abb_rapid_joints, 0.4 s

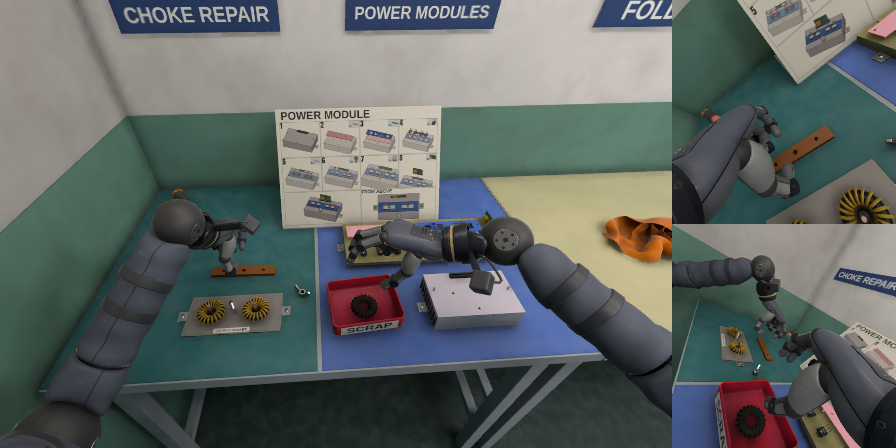R joints 46 40 -50 101 101 -46 -33, 517 -25 950, 1 55 -84, 34 79 52, 61, tips 16 9 124, 24 85 126, 7 84 126, -10 40 66, -21 39 59. L joints 29 27 -15 104 25 -88 25, 586 252 876, 0 -7 -100, -100 -7 1, 25, tips 16 -19 107, 17 -75 107, 6 -44 73, -10 -40 65, -21 -39 59. Torso joints 666. Base. Camera 134 7 1386, 75 6 -66, 8 -100 0
T_ROB_R: MoveAbsJ [46.5,39.6,-49.6,100.9,101.5,-46.2,-33.2], vmax, fine, tool0;
T_ROB_R: g_MoveTo 60.6;
T_ROB_R: Set_thumb [15.6,8.8,124.4];
T_ROB_R: Set_index [23.6,84.5,125.6];
T_ROB_R: Set_middle [6.6,84.3,125.6];
T_ROB_R: Set_ring [-9.8,39.9,65.7];
T_ROB_R: Set_little [-21.1,39.0,59.5];
T_ROB_L: MoveAbsJ [28.8,27.2,-15.2,104.0,24.6,-87.9,25.3], vmax, fine, tool0;
T_ROB_L: g_MoveTo 24.9;
T_ROB_L: Set_thumb [15.9,-19.1,107.2];
T_ROB_L: Set_index [16.5,-74.6,106.7];
T_ROB_L: Set_middle [6.0,-43.5,73.3];
T_ROB_L: Set_ring [-10.0,-40.3,65.1];
T_ROB_L: Set_little [-21.4,-39.3,59.0];
Set_torso [666.4];
Set_base [0.0,0.0,0.0];

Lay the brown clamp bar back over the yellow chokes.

T_ROB_R: g_MoveTo 60.4;
T_ROB_R: Set_thumb [15.5,8.6,124.4];
T_ROB_R: Set_middle [6.6,85.0,125.7];
T_ROB_R: Set_ring [-9.8,39.9,65.8];
T_ROB_R: Set_little [-20.9,39.1,59.0];
T_ROB_L: MoveAbsJ [28.3,26.0,-18.6,99.3,17.6,-84.3,26.9], vmax, fine, tool0;
T_ROB_L: g_MoveTo 29.2;
T_ROB_L: Set_thumb [15.8,-16.9,106.4];
T_ROB_L: Set_index [16.3,-77.3,107.1];
T_ROB_L: Set_middle [6.0,-43.5,73.4];
T_ROB_L: Set_ring [-10.1,-40.5,65.3];
T_ROB_L: Set_little [-21.1,-39.3,59.9];
Set_base [0.2,0.0,0.0];
